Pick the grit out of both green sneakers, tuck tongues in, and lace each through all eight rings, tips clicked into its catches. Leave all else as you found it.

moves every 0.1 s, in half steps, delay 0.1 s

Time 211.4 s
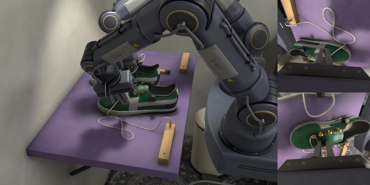C532 R488643477525594479595472488013e537550515 L487645463530586542405528512005e521548400

R502498496 L505502520508498499500
R502498496504498500500 L506500522514496499500
R502498498508496499500 L505500520520494499500
R502498502514496499500 L503500516524492496500
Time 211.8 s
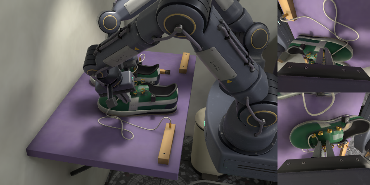C532 R488643476525595482595472488013e537550513 L488646467530581551405527512005e519549399

R502498504518496499500 L503500514526492496500
R502500504518496499500 L503500510520494499500
R502500502514496499500 L503498508514496499500
R502498502
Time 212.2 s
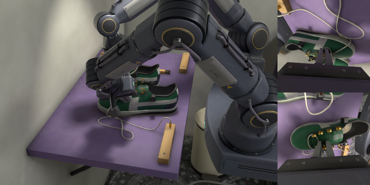C532 R488643476527596493595472488013e537551509 L488646469529573562405528512005e517552394

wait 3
R502498502500500500487
hold
hold
R502500500
